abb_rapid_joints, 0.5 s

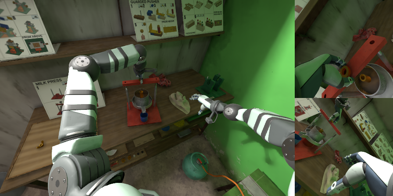R joints 120 -13 1 69 -44 4 -24, 625 84 245, 21 36 -91, 47 78 41, 81, tips 13 -10 103, 18 89 104, 3 90 105, -11 90 102. L joints 131 47 48 77 73 7 -19, 576 453 294, 1 1 -100, -68 -73 -1, 30, tips 13 -18 105, 20 -61 105, 6 -61 105, -8 -37 47. Torso joints 823. Base. Head 37 44. Camera 123 54 710, 57 44 -69, 61 -80 0
T_ROB_R: MoveAbsJ [120.4,-13.4,0.7,69.3,-44.0,3.9,-24.4], vmax, fine, tool0;
T_ROB_R: g_MoveTo 80.6;
T_ROB_R: Set_thumb [12.5,-10.4,103.3];
T_ROB_R: Set_index [17.7,89.0,104.3];
T_ROB_R: Set_middle [3.3,89.6,105.3];
T_ROB_R: Set_ring [-10.5,89.9,102.2];
T_ROB_L: MoveAbsJ [130.6,46.6,48.1,77.1,73.3,7.4,-19.4], vmax, fine, tool0;
T_ROB_L: g_MoveTo 30.5;
T_ROB_L: Set_thumb [13.1,-17.6,104.7];
T_ROB_L: Set_index [19.5,-60.6,105.3];
T_ROB_L: Set_middle [5.8,-60.7,105.5];
T_ROB_L: Set_ring [-8.3,-36.6,47.1];
Set_torso [822.9];
Set_base [0.0,0.0,0.0];
Set_head [37.3,43.5];

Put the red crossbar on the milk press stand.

T_ROB_R: MoveAbsJ [120.5,-13.4,0.7,69.5,-44.1,4.0,-24.4], vmax, fine, tool0;
T_ROB_R: Set_thumb [12.5,-10.3,103.3];
T_ROB_L: MoveAbsJ [129.6,47.1,47.6,78.3,72.1,8.4,-19.1], vmax, fine, tool0;
T_ROB_L: g_MoveTo 15.6;
T_ROB_L: Set_thumb [15.3,-40.8,98.3];
T_ROB_L: Set_index [19.0,-48.1,102.4];
T_ROB_L: Set_middle [4.6,-49.4,101.1];
T_ROB_L: Set_ring [-8.3,-36.7,47.2];
